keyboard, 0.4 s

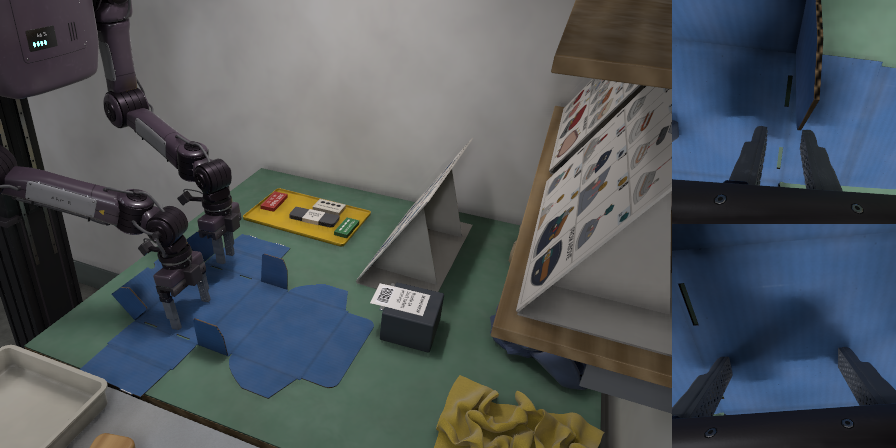R -291 806 988, 16 98 -7, 41 0 91, 96. L -241 770 1157, 8 100 -4, 39 0 92, 30. Base. Camera 823, 2 50 86, 100 -4 0

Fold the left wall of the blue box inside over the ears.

L> d4 r19 s2 l2
